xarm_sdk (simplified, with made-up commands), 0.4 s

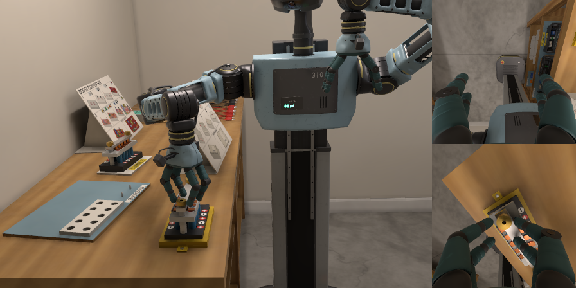R 532 -318 975, 0 0 -100, -51 -86 0, 32, tips 19 -25 131, 19 24 131, -19 24 131, -19 -23 131. L 308 102 1187, 0 0 -100, 0 -100 0, 112, tips 19 66 131, 19 -66 131, -19 -66 131, -19 66 131. Base. Camera 1532 -133 1390, -96 -10 -28, -9 99 -5
right.set_servo_cartesian([532.4, -318.2, 974.5, -179.9, 0.0, -30.4])
right.set_gripper_position(246)
right.move_thumb(18.5, -24.5, 131.2)
right.move_index(18.6, 23.9, 131.1)
right.move_middle(-18.6, 23.8, 130.8)
right.move_ring(-18.6, -23.4, 130.9)
left.set_servo_cartesian([307.9, 101.6, 1187.0, -179.9, 0.1, 0.0])
left.set_gripper_position(850)
left.move_thumb(18.6, 66.1, 131.0)
left.move_index(18.6, -66.1, 131.0)
left.move_middle(-18.6, -66.1, 131.0)
left.move_ring(-18.6, 66.1, 131.0)
base.move(0.0, 0.0, 0.0)

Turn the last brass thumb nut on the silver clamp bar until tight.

right.set_servo_cartesian([533.6, -338.6, 974.7, -179.9, 0.0, 36.4])
right.set_gripper_position(248)
right.move_thumb(18.5, -25.3, 131.2)
right.move_index(18.6, 24.0, 131.0)
right.move_middle(-18.6, 24.1, 130.9)
right.move_ring(-18.6, -23.0, 131.2)
left.set_servo_cartesian([308.0, 101.6, 1187.0, -179.9, 0.2, 0.0])
base.move(0.1, 0.0, 0.0)
